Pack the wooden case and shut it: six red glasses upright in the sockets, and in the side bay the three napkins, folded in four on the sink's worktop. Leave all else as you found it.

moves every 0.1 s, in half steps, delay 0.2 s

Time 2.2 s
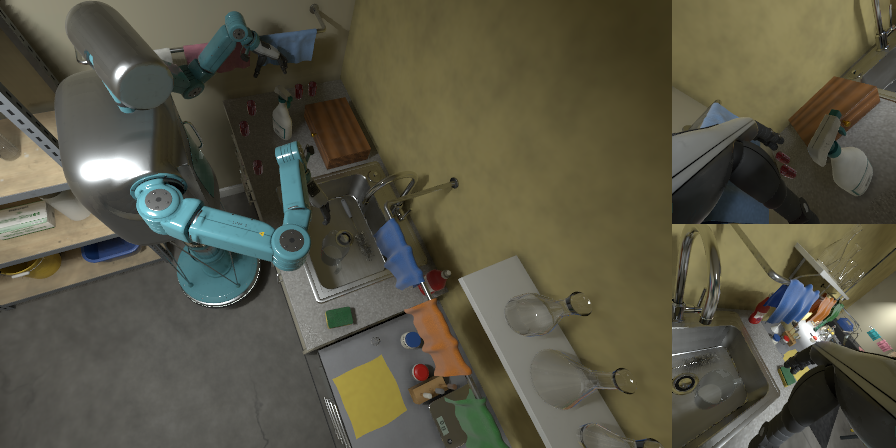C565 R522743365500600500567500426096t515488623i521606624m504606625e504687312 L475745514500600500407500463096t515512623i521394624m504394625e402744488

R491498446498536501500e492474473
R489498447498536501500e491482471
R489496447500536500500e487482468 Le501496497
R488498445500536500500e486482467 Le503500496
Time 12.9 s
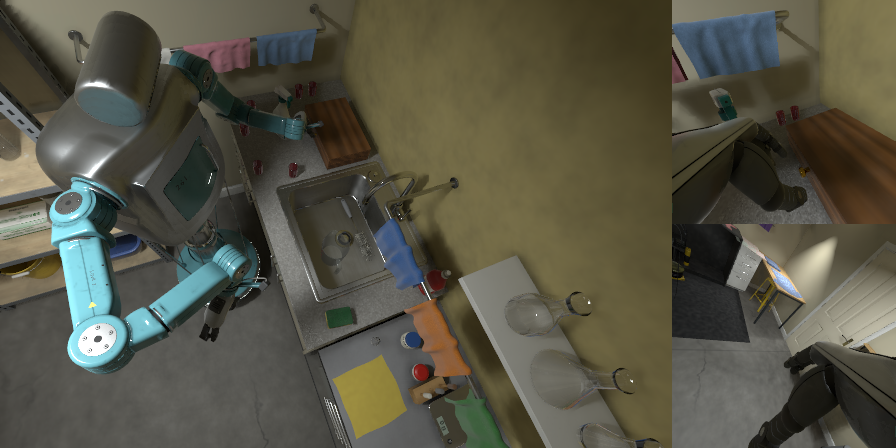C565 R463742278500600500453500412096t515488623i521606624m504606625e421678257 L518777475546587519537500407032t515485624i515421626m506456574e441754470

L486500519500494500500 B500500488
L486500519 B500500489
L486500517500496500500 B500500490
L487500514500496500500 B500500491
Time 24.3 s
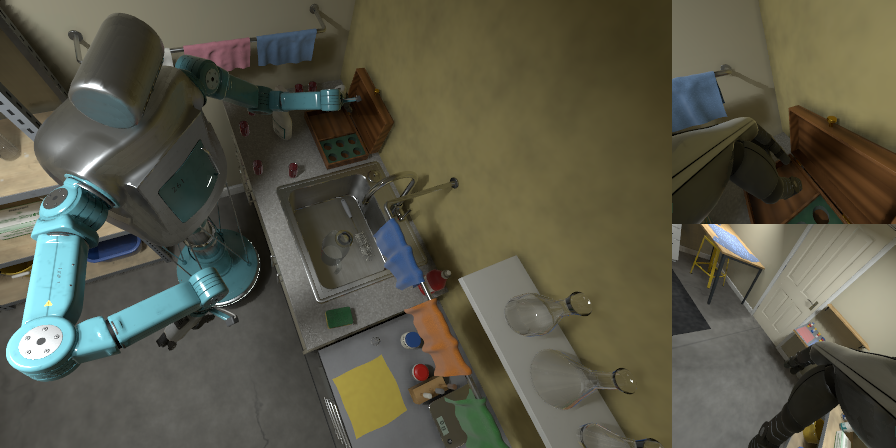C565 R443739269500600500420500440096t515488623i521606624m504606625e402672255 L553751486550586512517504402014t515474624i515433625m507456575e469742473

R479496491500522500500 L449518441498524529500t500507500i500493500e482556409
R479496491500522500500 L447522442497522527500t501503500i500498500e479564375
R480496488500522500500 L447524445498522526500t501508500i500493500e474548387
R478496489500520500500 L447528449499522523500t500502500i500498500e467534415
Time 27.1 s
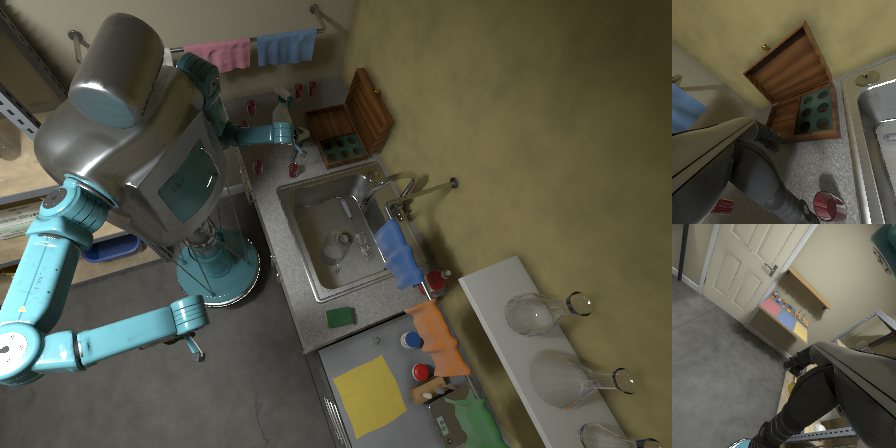C565 R430737264500600500402500479096t515488623i521606624m504606625e389675252 L509776449500600500453500412096t515513623i521394624m504399626e435761447

L485544490500492500500t500490502i500510502m500507500
L482554487500492500500t500491501i500509501m500510500
L483552486500492500500t500495500i500505500m500505500
L484550488500492500500t500497500i500503500m500504500e476500493
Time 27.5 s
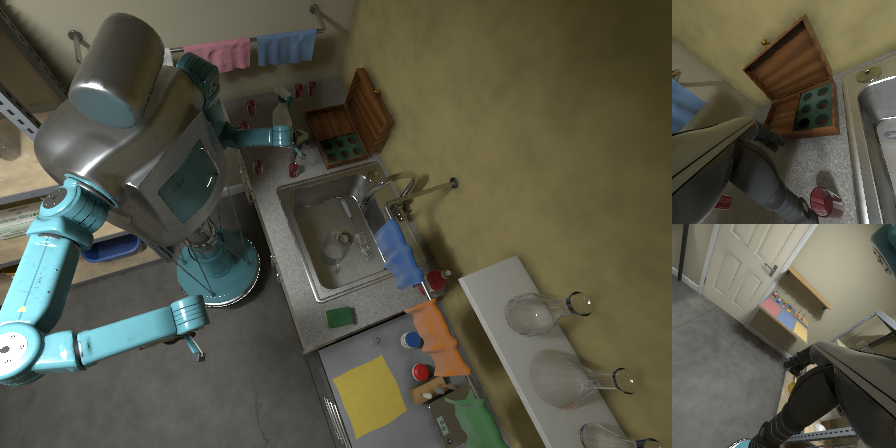C565 R430737264500600500402500479096t515488623i521606624m504606625e389675252 L508781448500600500455500411093t515507624i521400625m504398626e432761445

L488548491500494500500t500496500i500504500m500504500
L492544493500496500500t500495500i500504500m500504500
L493540495i500504500m500505500
L496536497t500496500i500504500m500505500
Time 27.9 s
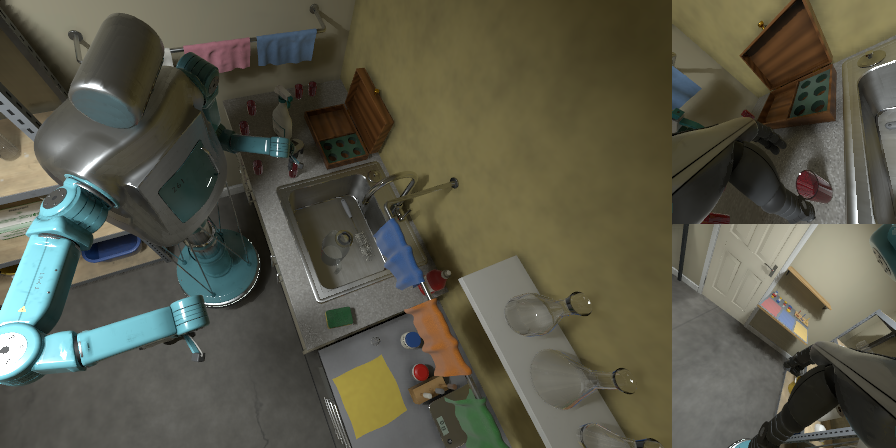C565 R430737264500600500402500479096t515488623i521606624m504606625e389675252 L505792446500600500460500408081t515501625i521406626m504405626e426761443

L497534499t500496500i500504500m500505500e497498515
L497530499t500496500i500504500m500505500e500498525
L498528501t500496500i500504500m500505500e501498522
L500526500t499500500i501500500m500501500e503498517
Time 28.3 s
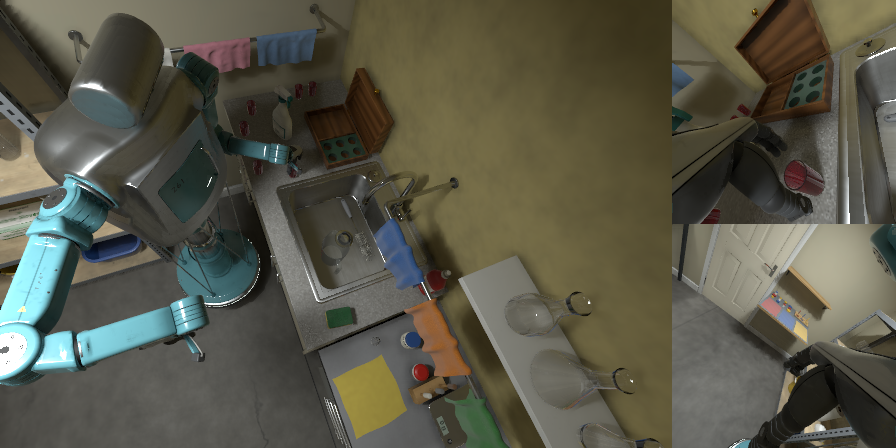C565 R430737264500600500402500479096t515488623i521606624m504606625e389675252 L504800445500600500461500408070t515496625i521411626m504411626e424761444

L500522500t500495500i500503500m500502500e504498516
L500512500t500499500i500501500e503498510
L500504500t500496500i500503500m500502500
Lt501488499i500508499m500505499
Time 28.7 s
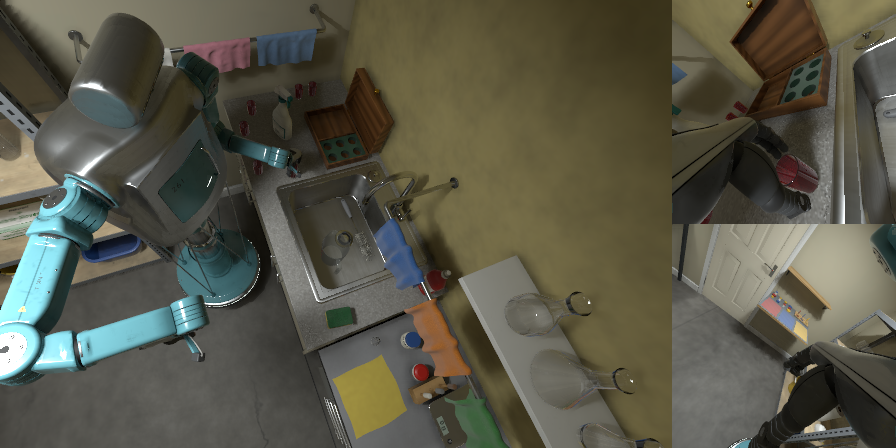C565 R430737264500600500402500479096t515488623i521606624m504606625e389675252 L503805445500600500461500408064t515493625i521414626m504414626e425760448

Lt500499500i500501500m500500499
Lt500499500i500501500m500502500
Lt499498500i500504500m500505500
Lt500496500i500505500m500505500
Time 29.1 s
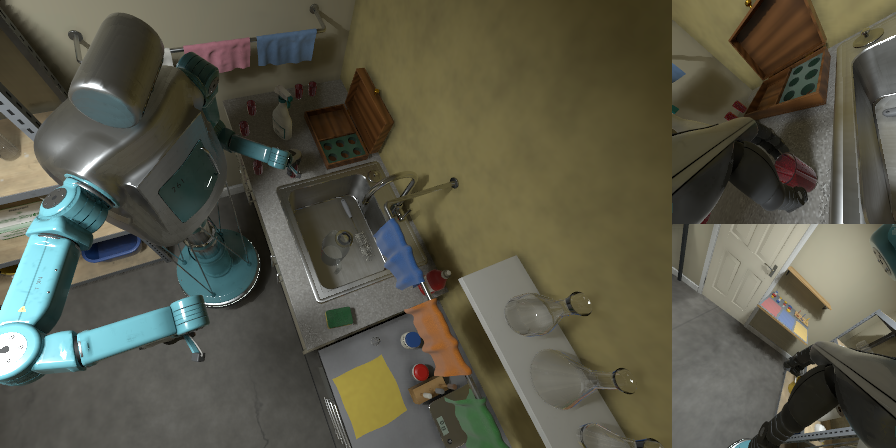C565 R430737264500600500402500479096t515488623i521606624m504606625e389675252 L503806445500600500461500408050t516484624i521420625m504418625e425760448

Li500505500m500505500
Lt500496500i500505500m500505500
Lt500496500i500505500
Lt500496500i500505500m500505500
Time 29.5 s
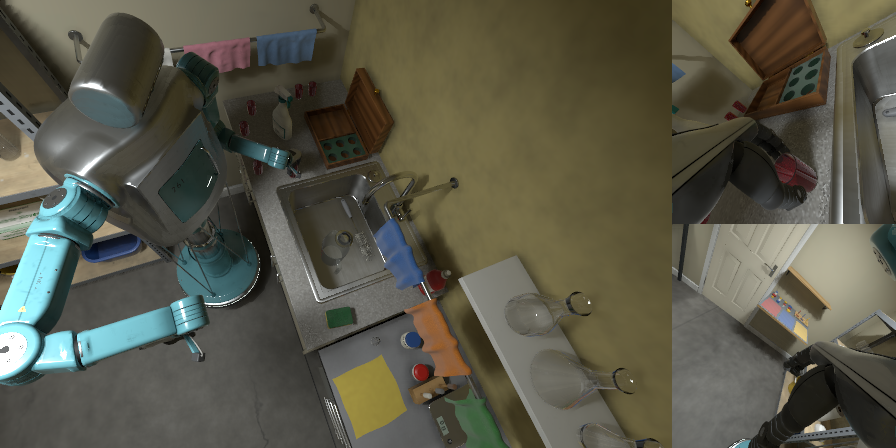C565 R430737264500600500402500479096t515488623i521606624m504606625e389675252 L503806445500600500461500408046t515483624i521423625m504422625e425760448

Lt500496500i500505500m500505500
Lt500496500i500501500
Lt500501500m500505500
Lt500496499i500503499m500500499
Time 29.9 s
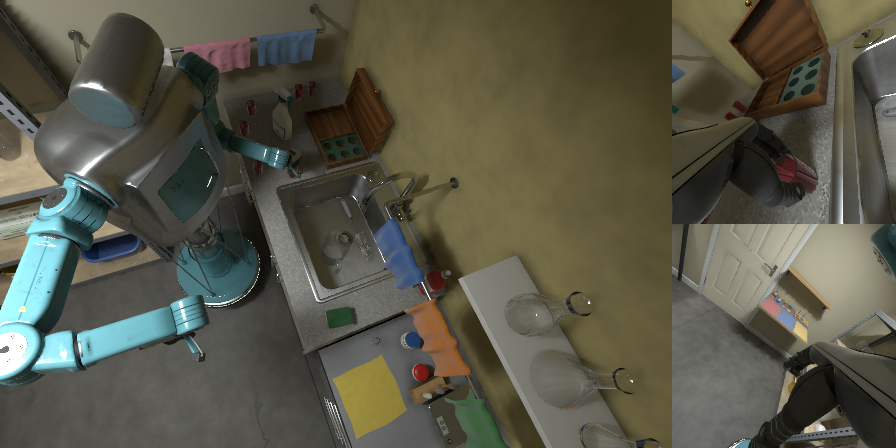C565 R430737264500600500402500479096t515488623i521606624m504606625e389675252 L503806445500600500461500408037t515480625i521428626m504428625e425760448

Lt501490498i500507499m500502499
Lt501484497i500509498m500502499
Lt501486497m500504499
Li499509498m500505499
hold
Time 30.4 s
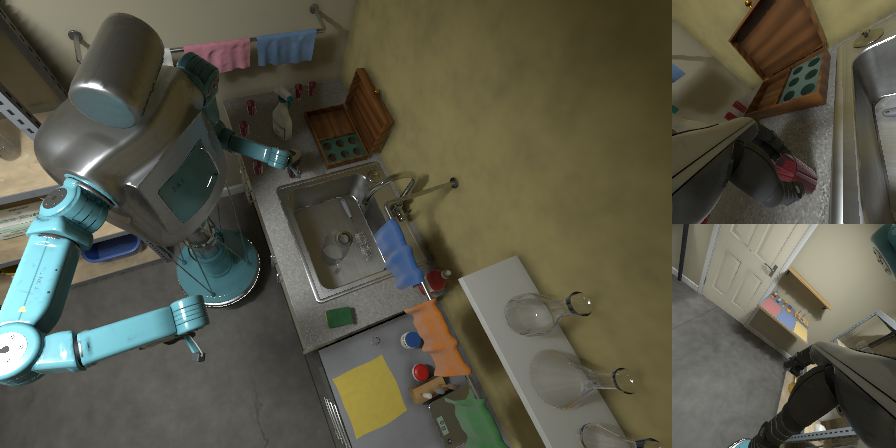C565 R430737264500600500402500479096t515488623i521606624m504606625e389675252 L503806445500600500461500408034t515478624i522429625m504429625e425760448

hold
hold
L500486500e508498514
L500470500e516498528
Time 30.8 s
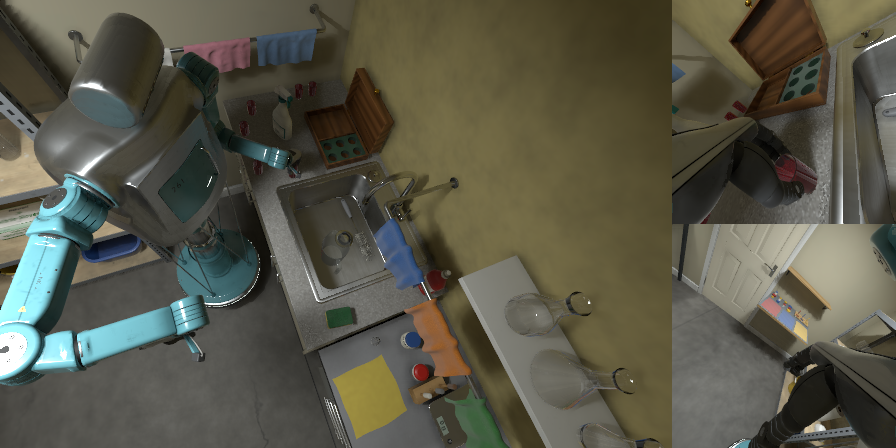C565 R430737264500600500402500479096t515488623i521606624m504606625e389675252 L503806445500600500461500408034t515478624i521429625m504429625e425760448

L506462503e517498523
L512460505e517500511
L519456510e526500506
L527454515t501485497i500511498m500505499
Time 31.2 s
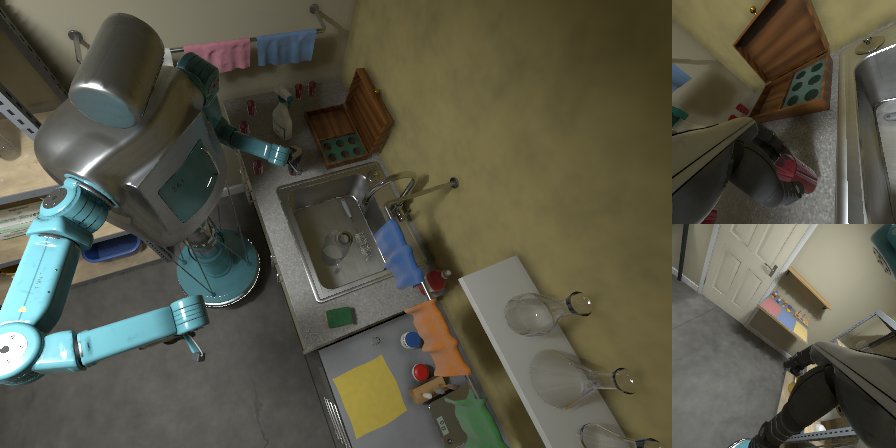C565 R430737264500600500402500479096t515488623i521606624m504606625e389675252 L505798445500600500461500408034t515478624i521429625m504429625e428760452

L538456520
L546460525
L552470528e548498496
L559482532
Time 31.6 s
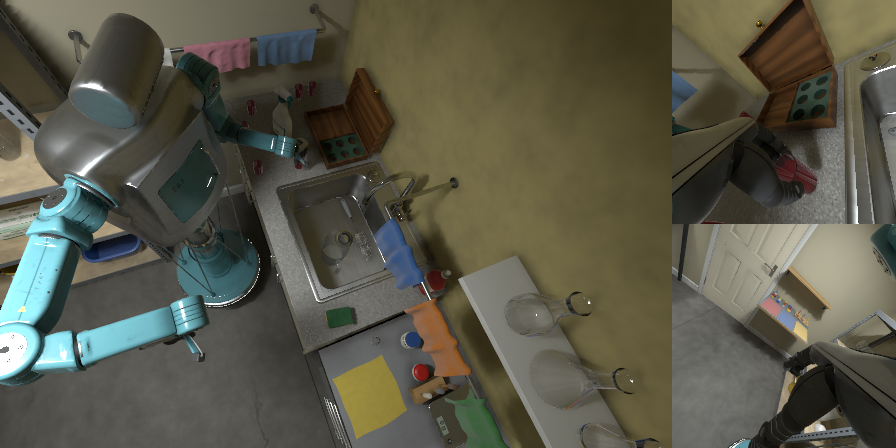C565 R430737264500600500402500479096t515488623i521606624m504606625e389675252 L511790449500600500461500408034t515478624i522430625m504429625e434760453

L562492534
L565498535
L566500537499500498500
L566500537
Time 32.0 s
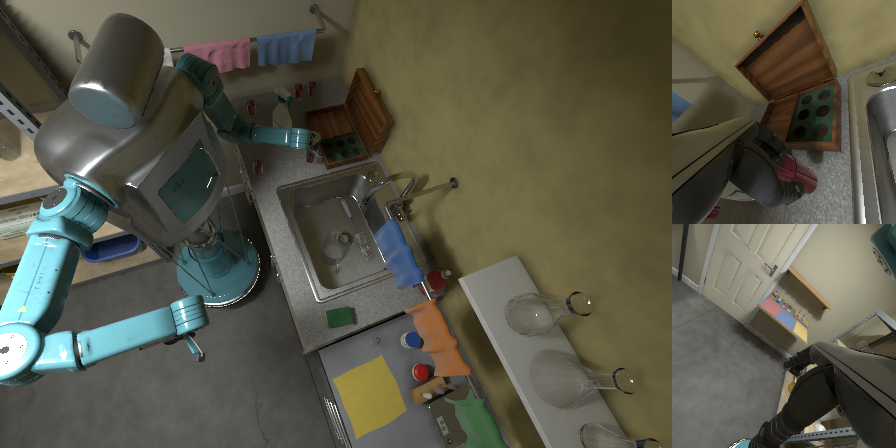C565 R430737264500600500402500479096t515488623i521606624m504606625e389675252 L523787456499600500461500408034t515478624i522430625m504429625e444759453

L562500534
L558502530
L550506525
L543510520
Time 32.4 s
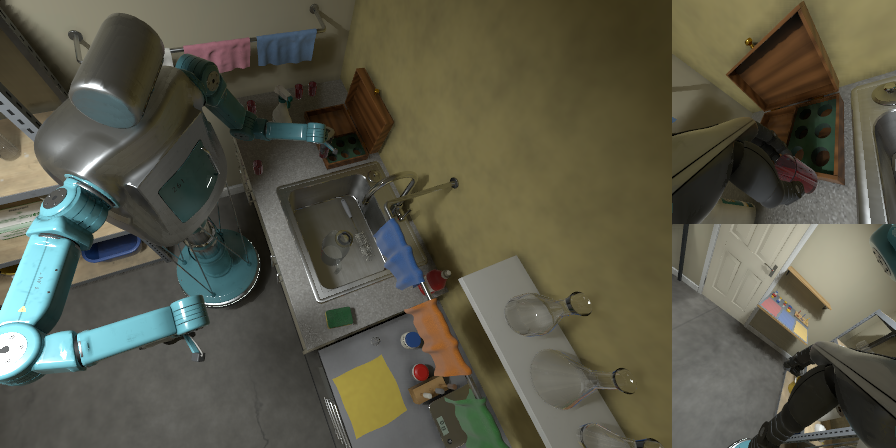C565 R430737264500600500402500479096t515488623i521606624m504606625e389675252 L537787463500600499461499408034t515478624i522430625m504429625e456756454

L534514516
L526518511
L517520506
L510522506
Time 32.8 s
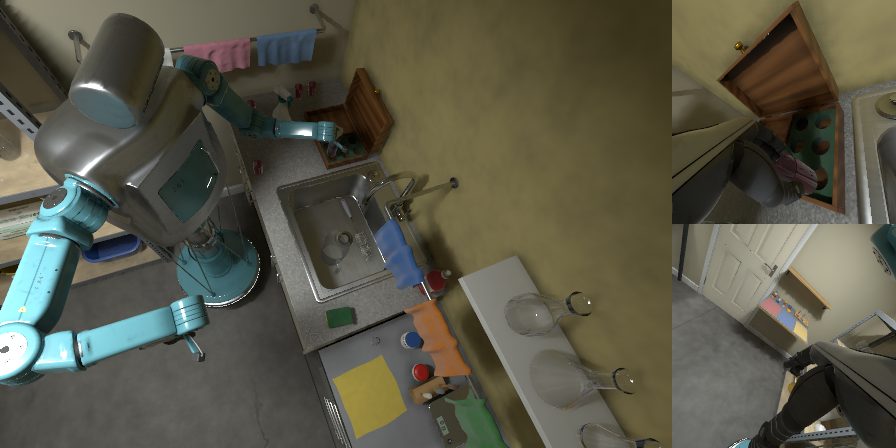C565 R430737264500600500402500479096t515488623i521606624m504606625e389675252 L545790467500600499461499408034t515478624i522430625m504429625e463753454

L504524503
L502524499
L499518498
hold
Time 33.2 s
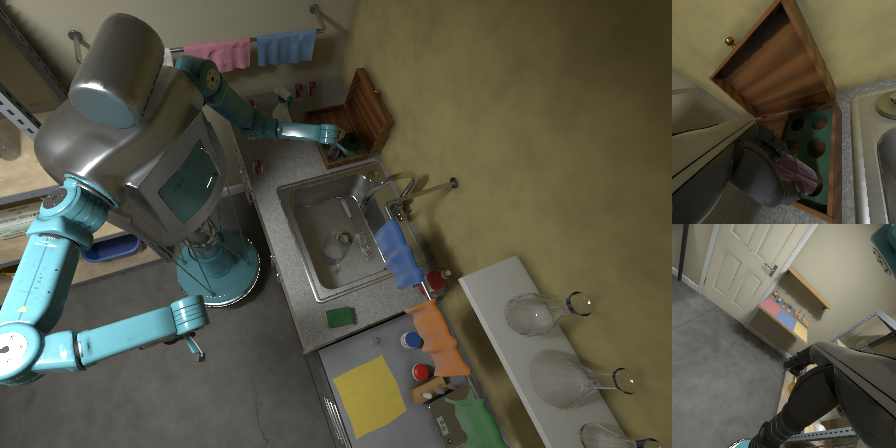C565 R430737264500600500402500479096t515488623i521606624m504606625e389675252 L547795468500600500461500408034t515478624i522430625m504429625e465752454

hold
hold
L501502502
L502504503
L502508503
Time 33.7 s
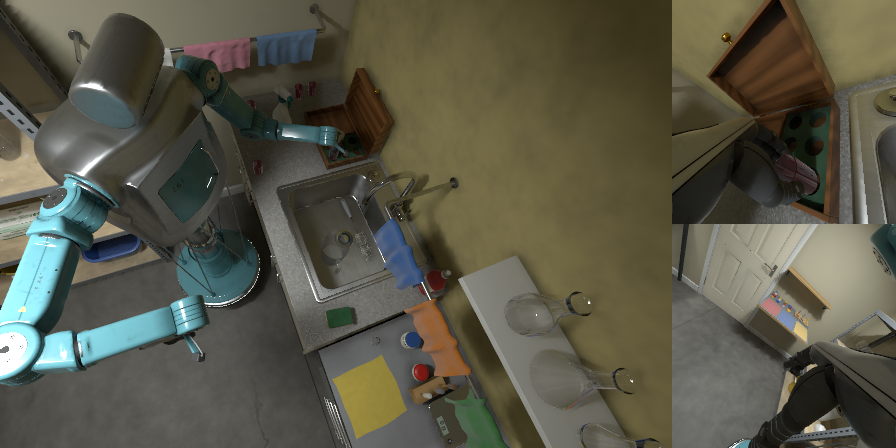C565 R430737264500600500402500479096t515488623i521606624m504606625e389675252 L547797468500600500461500408034t515478624i522430625m504429625e464753453

L501510502
L500514500
L500514500
L500516500
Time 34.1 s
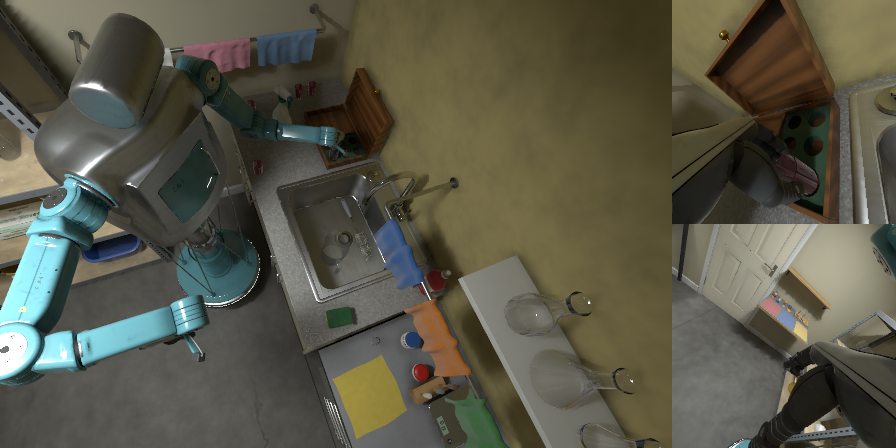C565 R430737264500600500402500479096t515488623i521606624m504606625e389675252 L548798468500600500461500408034t515478624i522430625m504429625e464753453

L502516499
L500518500t500485497i499511497m501505498
L500516500e502496503
L500510500e503496505
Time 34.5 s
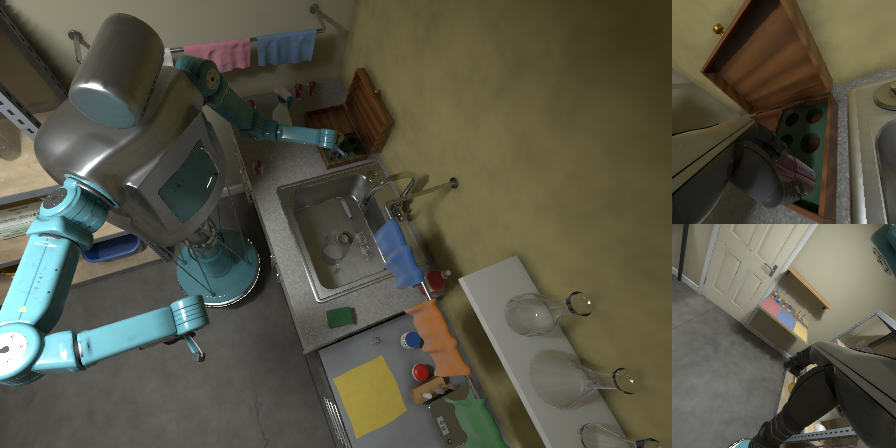C565 R430737264500600500402500479096t515488623i521606624m504606625e389675252 L548802468500600500461500408034t515478624i522430625m504429625e464753453

hold
hold
L500502500501500502500t501492499i499505499m500502499
Lt501500500i500500501m500501500
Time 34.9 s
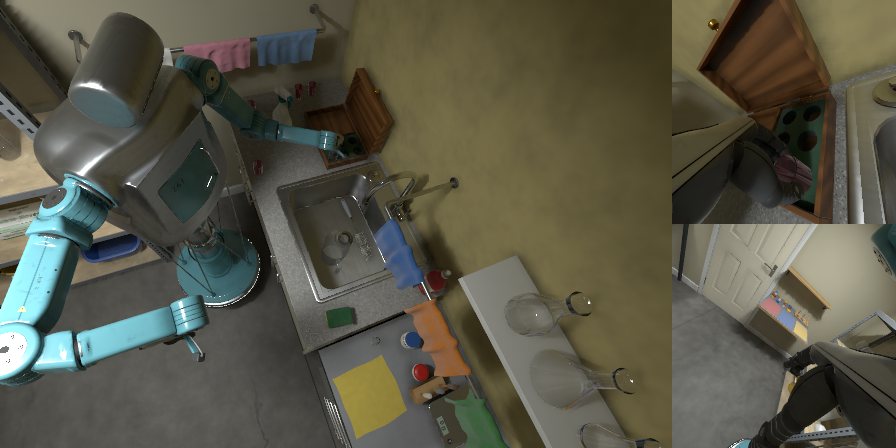C565 R430737264500600500402500479096t515488623i521606624m504606625e389675252 L548804468500600500461500408034t514479624i522431625m504430625e465752453

Lt500501500i500499500m500499500
Lt500501500i500498500m500498500
Lt500502500i500498499m500497500
Lt500502500i500497500m500497500
Lt500508500i500491500m500492500
Li500490500m500491500
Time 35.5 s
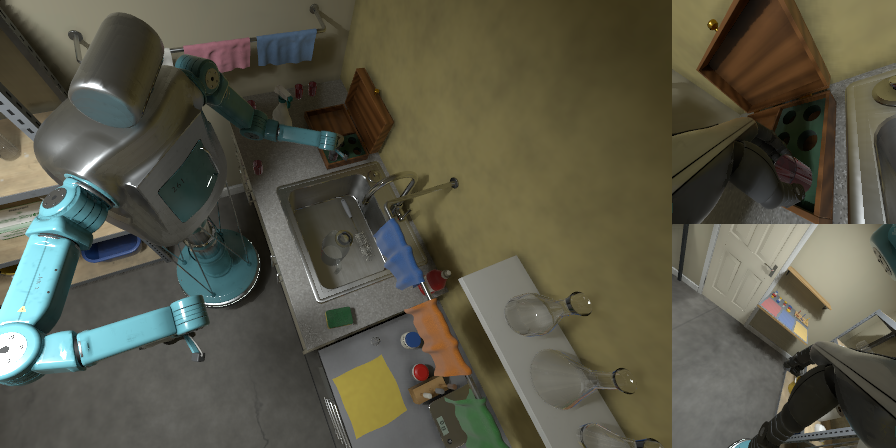C565 R430737264500600500402500479096t515488623i521606624m504606625e389675252 L548804468499600500461500408039t514481624i521428625m504428625e465752453

Lt501506500
Lt501502500
hold
hold
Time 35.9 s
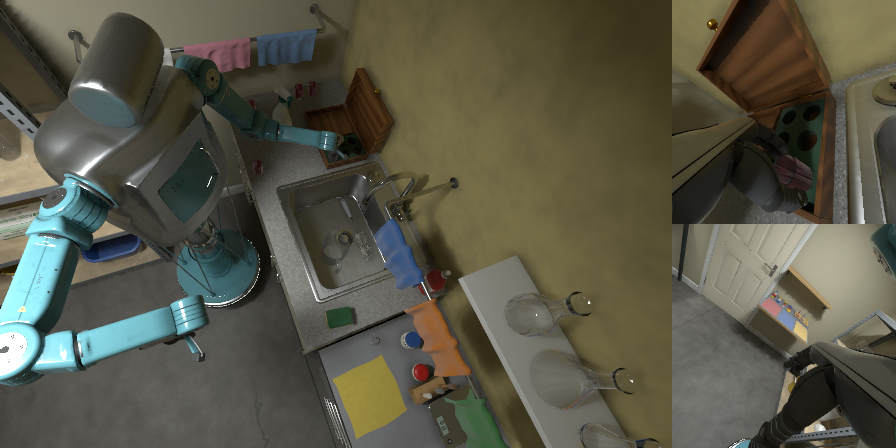C565 R430737264500600500402500479096t515488623i521606624m504606625e389675252 L548804468499600500461500408055t514488624i521419625m504419625e465752453

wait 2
L500484500499500498500t500493500i500506500m500505500
L498468501t500499500i499500500m500500501
L496462500501496497500t500501500i500499500m500499500
L493466499500492500500m500497500
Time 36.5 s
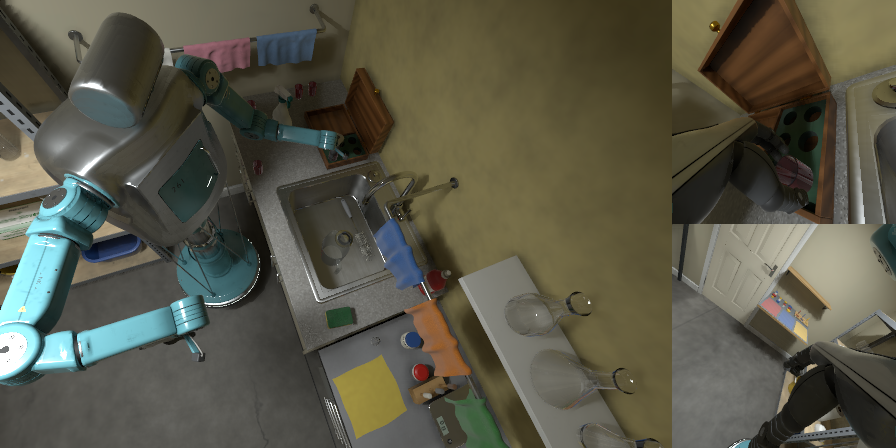C565 R430737264500600500402500479096t515488623i521606624m504606625e389675252 L548802468500600500461500408051t515486625i521420625m504420625e465752453

L486468496500486500500t500503500i500498500
L480468493500480500500t500502500m500498500
L473470492501474502500i500499500m500499500
L469470494501470502500t500502500i500498500m500498500
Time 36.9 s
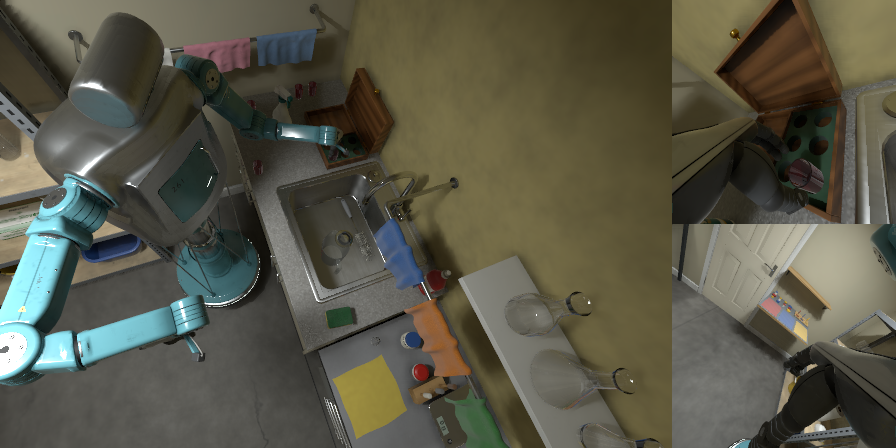C565 R430737264500600500402500479096t515488623i521606624m504606625e389675252 L545795468501600500468500405056t515489624i521417625m504417625e464752453

L469472494500468500500m500499500
L468478492500466500500m500499500
L469486494501466502500
L472492495499468503500t500501500m500499500
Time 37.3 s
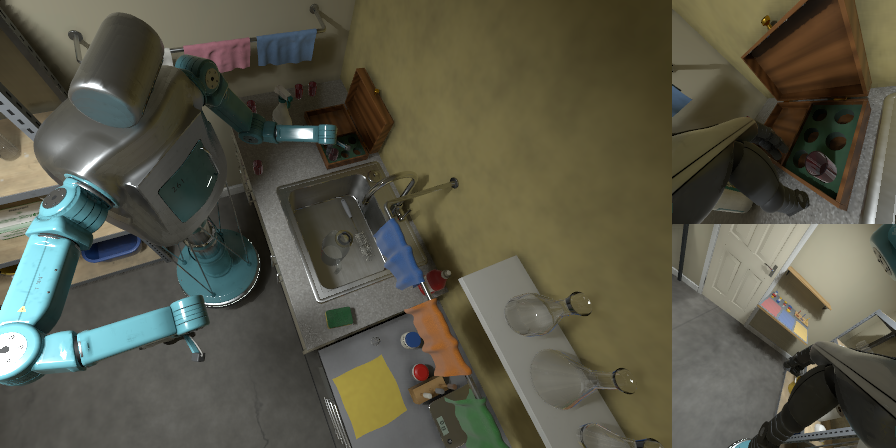C565 R430737264500600500402500479096t515488623i521606624m504606625e389675252 L539788466501600500489500401060t515490625i521416625m504416625e464753450

L473496497498468501500
L472500495500466500500i500499500
L472502495501466502500e503502464
L473502497501466502500t500501500m500499500e505502447
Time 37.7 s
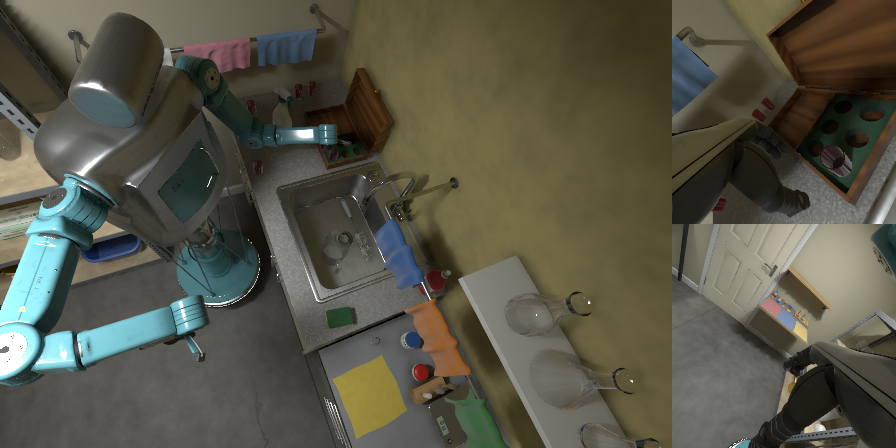C565 R430737264500600500402500479096t515488623i521606624m504606625e389675252 L533787465501600499514499401061t515491625i521416625m504415625e464754445

L475502496500466500500e505500438
L473502497500466500500i500499500e505496440
L473502497500466500500e507492446
L473502497501466502500t500501500m500499500e507490450
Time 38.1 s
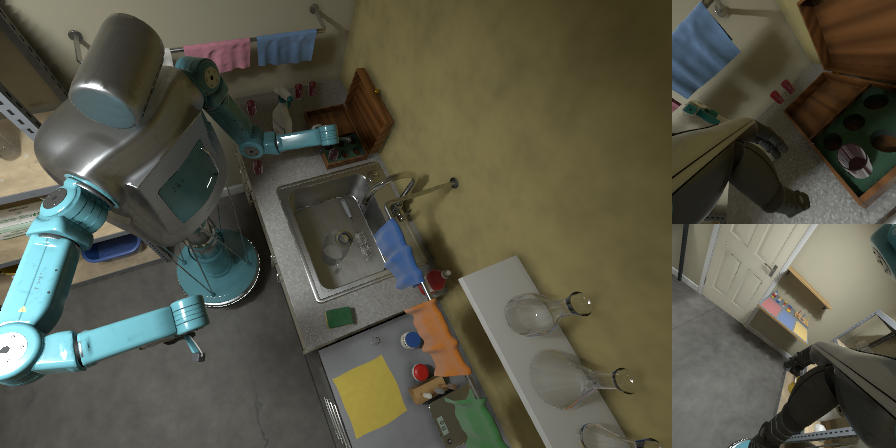C565 R430737264500600500402500479096t515488623i521606624m504606625e389675252 L527787464501600500538499408062t515492625i521415625m504414625e465754435

L472502495501468502500e509488454
L472502495501468502500i500499500e509486458
L475502496500466500500e511484462
L475502496500468500500e511486466
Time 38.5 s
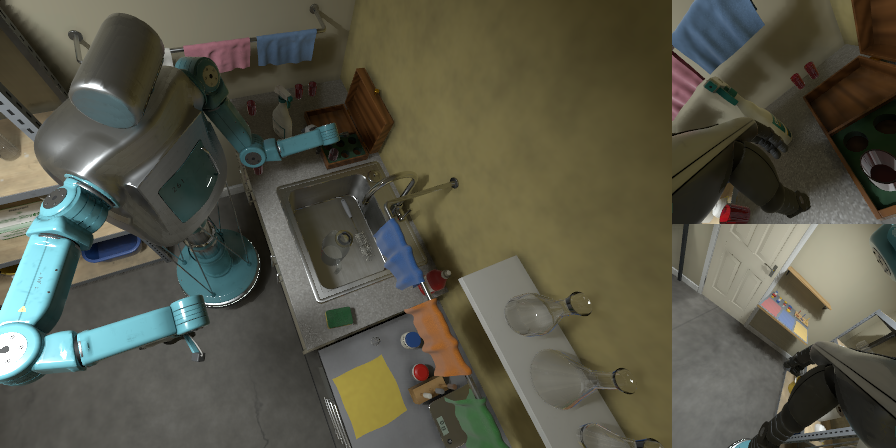C565 R430737264500600500402500479096t515488623i521606624m504606625e389675252 L521788464501600499560499420064t515492625i521414625m504414625e467752425

L485502497501480502500e505492481
L495500498e503496494
hold
hold
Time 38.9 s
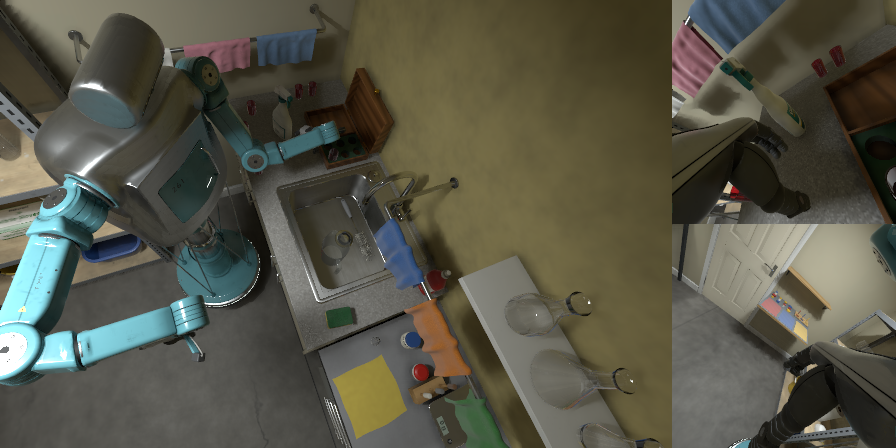C565 R430737264500600500402500479096t515488623i521606624m504606625e389675252 L517788463500600500573500432064t515493625i521413625m504413625e468749418

hold
L499500503
L498500505 B501499500
L498500508 B503497500
L496500509 B504496500
L496500509 B504495500
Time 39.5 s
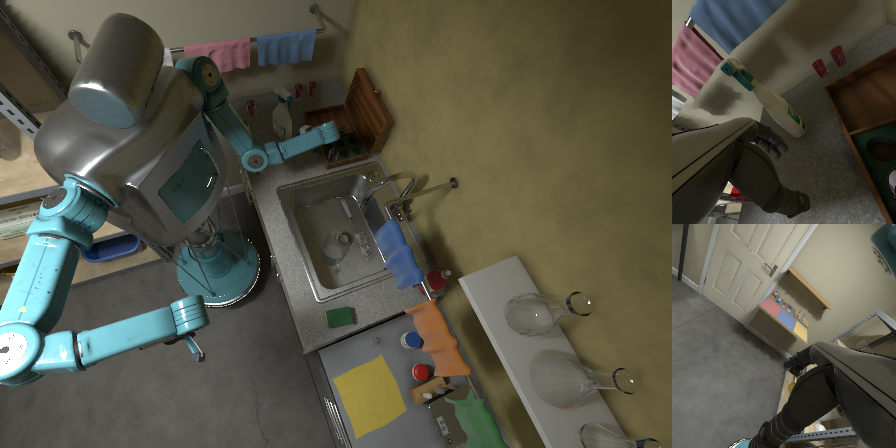C565 R430737264500600500402500479096t515488623i521606624m504606625e389675252 L517788463500600500573500432064t515493625i521413625m504413625e469749418

L494500515 B505495500
L493500520 B506494500
L493500520 B507493500
L493500520 B508492500
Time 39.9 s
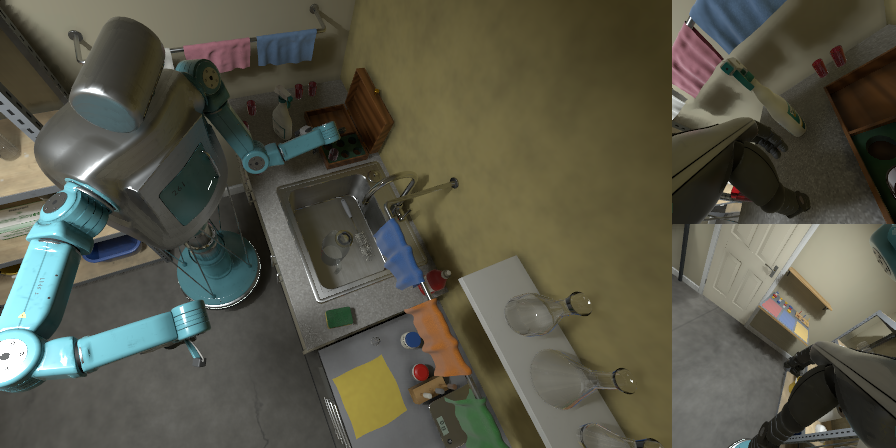C565 R431737261500600500402500479096t515488623i521606624m504606625e390675249 L517788463500600500573500432064t515493625i521413625m504413625e469750417

L491500521 B509491500
L491500525 B509491500
L490500528 B509490500
L489500529 B510490500
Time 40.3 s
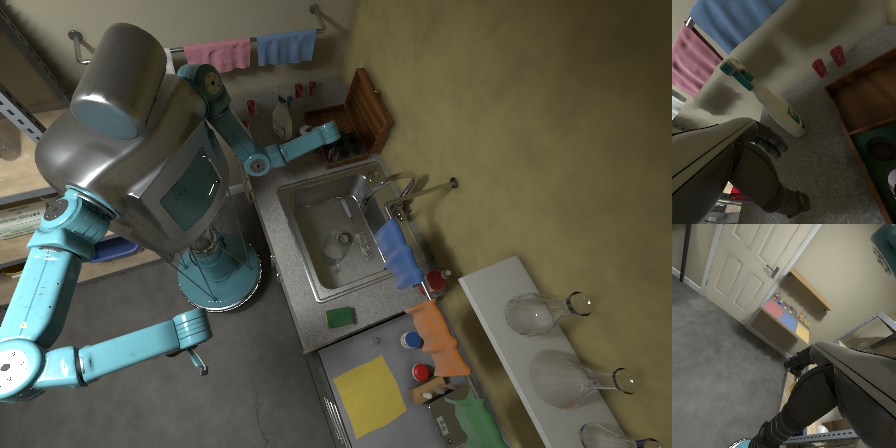C565 R433737256500600500402500479096t515488623i521606624m504606625e392675245 L517788463500600500573500432064t515493625i521413625m504413625e470751414

L486500528 B511489500
L489500529 B511489500
L490500531 B511488500
L489500534 B512488500
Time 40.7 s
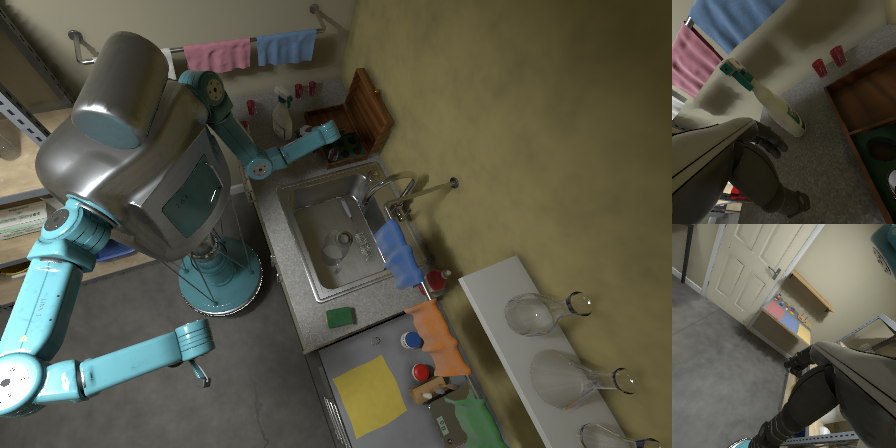C565 R435737251500600500402500479096t515488623i521606624m504606625e394675239 L517788463500600500573500432064t515493625i521413625m504413625e472752412

L486500533 B512488501
L488500532 B511489501
L488500532 B511489500
L486500533 B511488500
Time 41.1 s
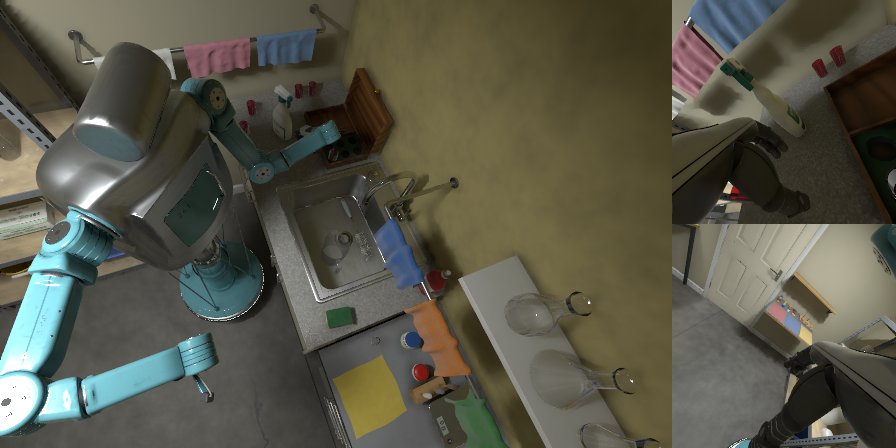C565 R438737244500600500402500479096t515488623i521606624m504606625e397675232 L517788463500600500573500432064t515493625i521413625m504413625e474753409

L488500532 B511488500
L489500529 B511489500
L489500526 B511490500
L490500528 B510490500
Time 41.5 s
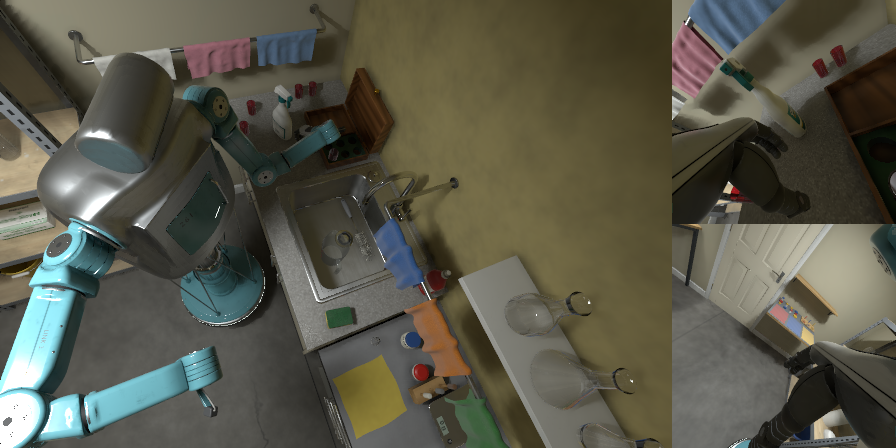C565 R441737237500600500402500479096t515488623i521606624m504606625e400675225 L517788463500600500573500432064t515493625i521413625m504413625e476754406

L490500528 B509490500
L489500525 B508491500
L489500522 B508492500
L493500520 B508493500
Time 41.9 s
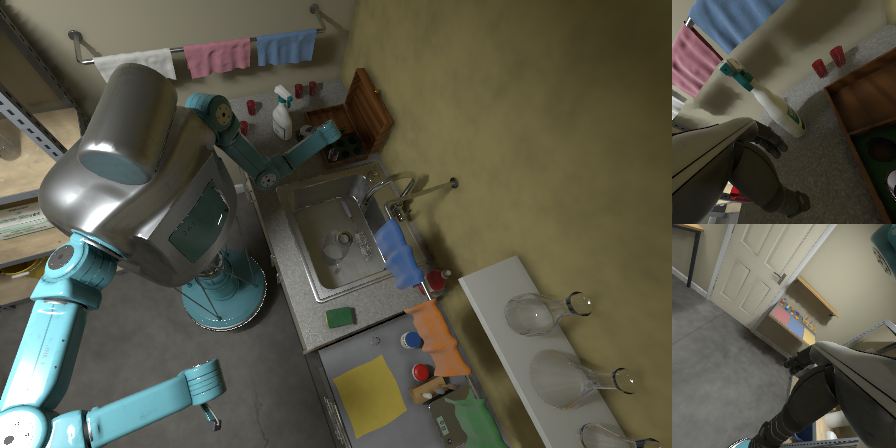C565 R443737231500600500402500479096t515488623i521606624m504606625e402675220 L517788463500600500573500432064t515493625i521413625m504413625e478754403

L495500519 B507494500
L494500515 B505494500
L495500512 B504495500
L494500510 B504496500
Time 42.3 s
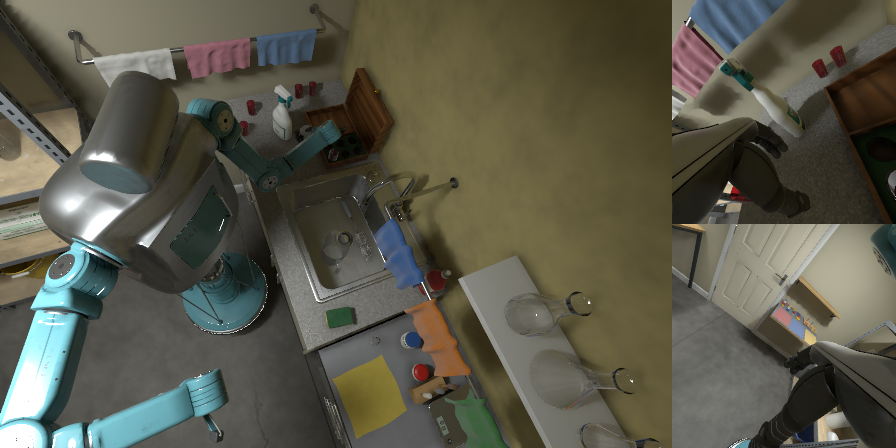C565 R445737227500600500402500479096t515488623i521606624m504606625e404675215 L517788463500600500573500432064t515493625i521413625m504413625e479754402

L496500509 B503497500
hold
L499500503
hold
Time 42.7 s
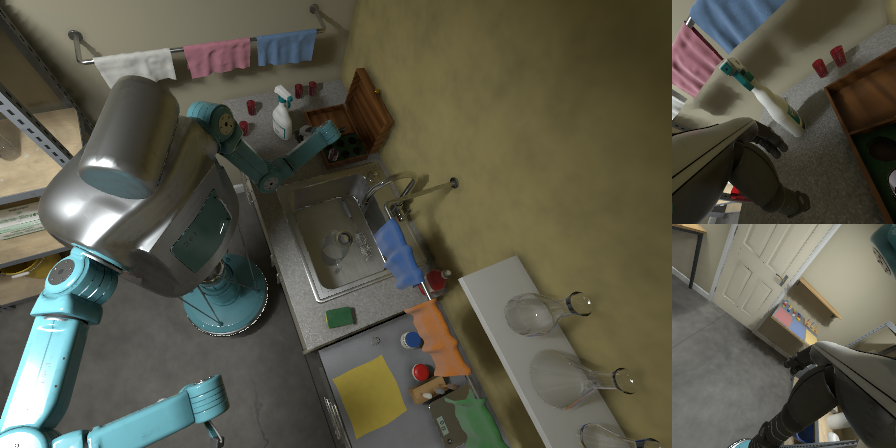C565 R446737224500600500402500479096t515488623i521606624m504606625e405675213 L517788463500600500573500432064t515493625i521413625m504413625e480754401

hold
hold
hold
Le494502510
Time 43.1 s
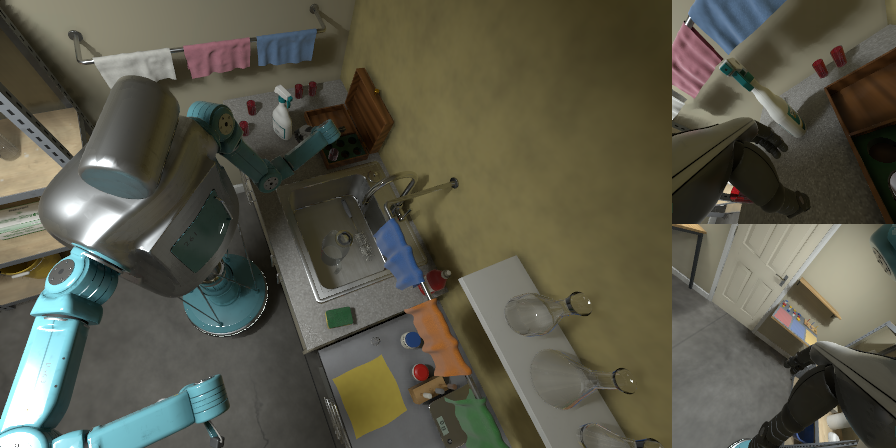C565 R445737225500600500402500479096t515488623i521606624m504606625e405675213 L517788464500600500573500432064t515493625i521413625m504413625e479754401

Le485506522
L496500500500502500500e478508526
L469502490500512500500e453518498
L437502478500524500500
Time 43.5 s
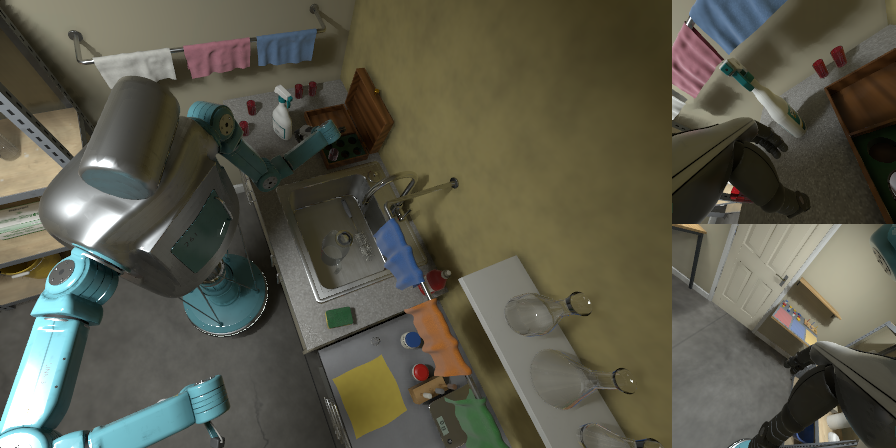C565 R446737224500600500402500479096t515488623i521606624m504606625e405675213 L517788463500600500573500432064t515493625i521413625m504413625e478755403

L416502471500532500500
L413502471500534500500e374524487
L413504471500534500500e357512515
L416504471498532501500e348496532
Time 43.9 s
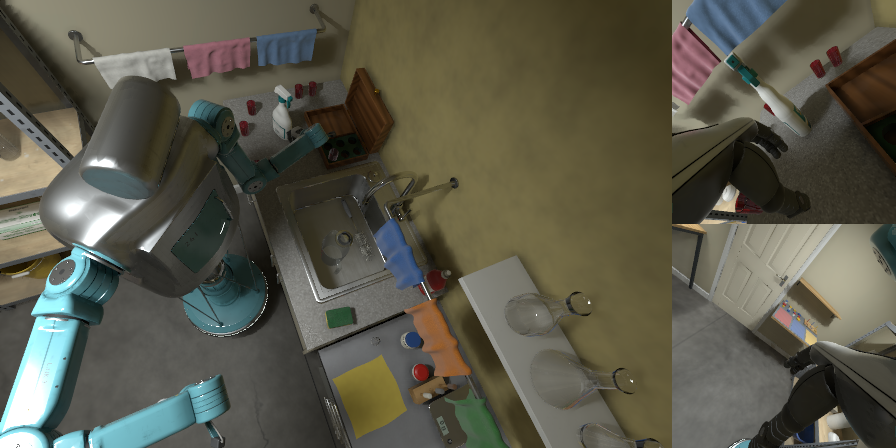C565 R446737224500600500402500479096t515488623i521606624m504606625e405675213 L506788460500600500562500422064t515493625i521413625m504413625e463760400

L416504471498532501500e347478537
L416504471500532500500e348460539
L418508472500530500500e358446537
L425514473498526501500i500501500e376438532
